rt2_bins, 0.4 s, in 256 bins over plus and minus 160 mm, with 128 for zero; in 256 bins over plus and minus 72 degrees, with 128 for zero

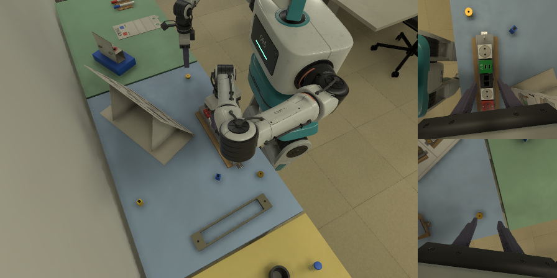R 346 -358 91, 0 0 -100, -19 -98 0, 59. L 287 56 108, 0 0 -100, 95 32 0, 59. Base. Camera 490 630 947, -14 -51 -85, -97 25 1

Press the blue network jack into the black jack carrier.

0 128 128 128 128 128 128 138 134 146 147 128 127 177 138 128 128 128
